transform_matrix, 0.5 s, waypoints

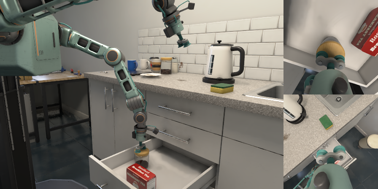R 721 -45 1116, 48 15 -87, 31 -95 0, 40. L 537 99 573, 0 0 -100, -58 -82 0, 0. Camera 577 -886 1100, -3 97 -22, 100 4 0
right matrix: 0.821 0.313 0.477 0.721 0.272 -0.950 0.154 -0.045 0.501 0.003 -0.865 1.116; gripper: 0.040
left matrix: 0.816 -0.578 0.003 0.537 -0.578 -0.816 -0.003 0.099 0.004 0.001 -1.000 0.573; gripper: 0.000

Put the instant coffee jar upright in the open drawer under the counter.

right matrix: 0.821 0.313 0.477 0.721 0.272 -0.950 0.154 -0.045 0.501 0.004 -0.865 1.116
left matrix: 0.816 -0.578 0.002 0.537 -0.578 -0.816 -0.003 0.099 0.004 0.001 -1.000 0.572; gripper: 0.040
